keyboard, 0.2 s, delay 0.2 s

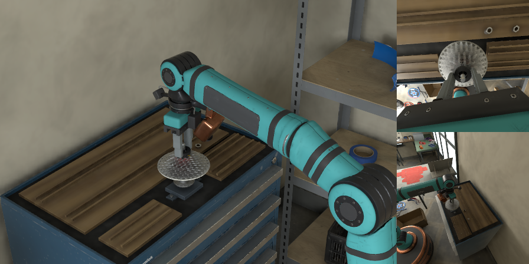R -47 940 1454, 0 100 0, 49 0 87, 38. Camera 1073, 0 52 85, 100 1 0

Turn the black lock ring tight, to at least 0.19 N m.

> q1 z15
